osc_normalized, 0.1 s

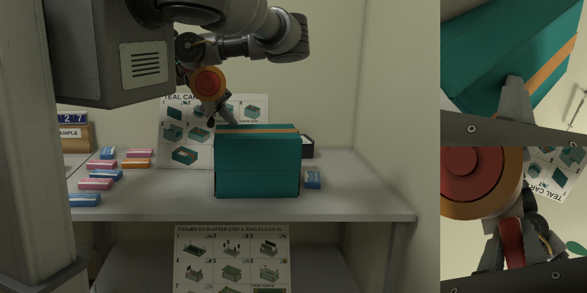R 511 66 406, 89 27 -36, -44 71 -55, 22. L 658 -16 207, -2 -72 -69, -2 -69 72, 0. Base. Camera -463 -610 517, 83 48 -30, 50 -87 -1

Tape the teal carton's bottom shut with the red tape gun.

[0.053, -0.125, -0.040, -0.139, -0.013, 0.008, 1.00, 0.000, 0.000, 0.000, 0.000, 0.000, 0.000, 1.00, 0.000, 0.000, 0.000]
